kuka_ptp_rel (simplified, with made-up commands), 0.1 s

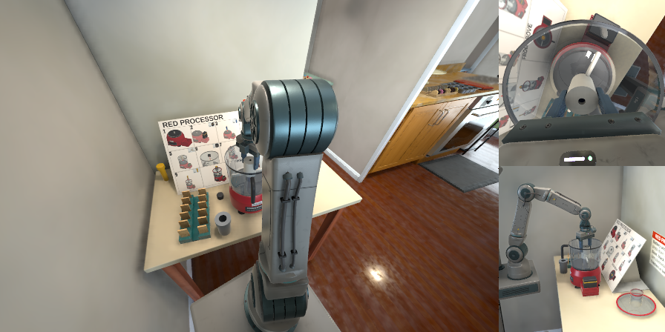R joints 23 10 3 108 0 62 51, 467 -148 231, 1 0 -100, -95 -33 -1, 54. Torso joints 554. Base. Camera -2 110 684, 66 -36 -66, -48 -88 0

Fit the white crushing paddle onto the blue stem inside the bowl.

PTP_REL {A1 -0.07, A2 0.40, A3 -0.01, A4 0.31, A5 -0.03, A6 -0.70, A7 0.07}
GRIP(45.9)
